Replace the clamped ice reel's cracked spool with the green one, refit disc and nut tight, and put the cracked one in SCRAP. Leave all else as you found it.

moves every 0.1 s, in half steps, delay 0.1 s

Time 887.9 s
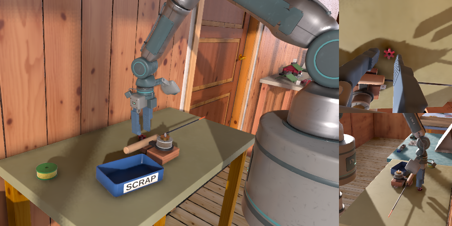C519 R490607507508599511562487577040e529467466

R534414447499484498500
R547444425499478498500
R555472413500472500500
R558490408500470500500
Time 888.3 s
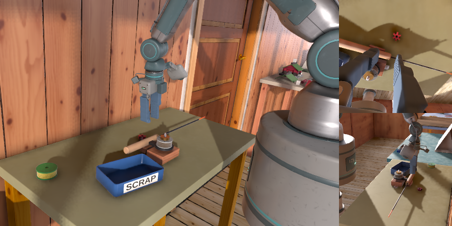C519 R496592498507599512553486583040e536449457

R555496413499474498500
R543502431499480498500
R532506454499486498500
R517506477499492498500
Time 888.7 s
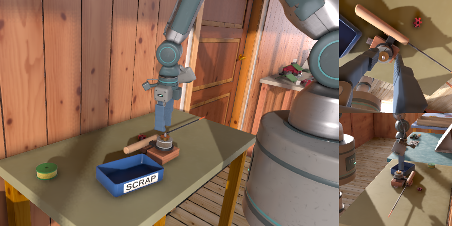C519 R508591479504599513535486593040e539441449

R506500492
hold
hold
hold
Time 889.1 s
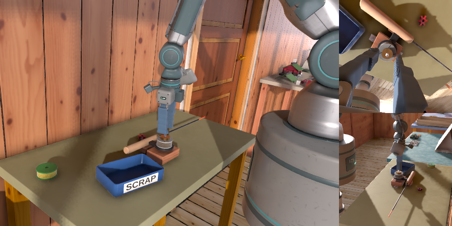C519 R509592477505599513532486594040e539440448

R502510499
R503524497
R502532496
R499530496
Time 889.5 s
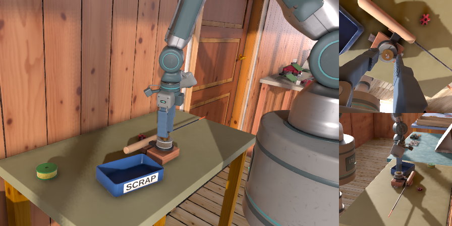C519 R510596476505599513532486594040e537442449

R500522494
R502512496
R502506499
hold
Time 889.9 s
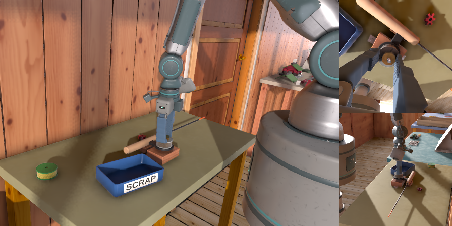C519 R509600476504599512533487594040e535446450

R502504499
hold
R502504499503500500490
R502504499503500500490
